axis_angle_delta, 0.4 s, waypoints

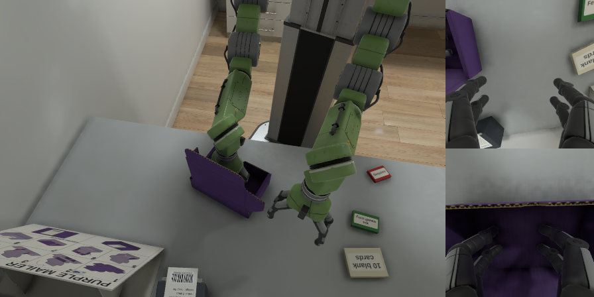R 553 -15 818, -1 0 -100, 0 100 0, 67, tips 19 -43 147, 18 40 146, -18 39 146, -18 -40 146. L 617 234 928, 11 -3 -99, 0 100 -3, 113, tips 18 65 147, 18 -64 147, -18 -64 147, -18 64 147. Base. Camera 929 237 1643, -47 -33 -82, -53 84 -3

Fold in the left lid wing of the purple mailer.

right position: -0.1 -0.3 -0.8; rotation: -0.01 -1.00 -0.07 0.1; gripper: 7.3; thumb: 0.0 -0.1 0.0; index: 0.0 0.6 0.1; middle: 0.0 0.7 0.1; ring: 0.0 -0.4 0.0
left position: 5.7 0.0 0.0; rotation: -0.98 -0.21 -0.02 1.6; gripper: 11.3; thumb: 0.0 0.0 0.0; index: 0.0 0.0 0.0; middle: 0.0 0.0 0.0; ring: 0.0 0.0 0.0
base: 0.0 0.0 0.0
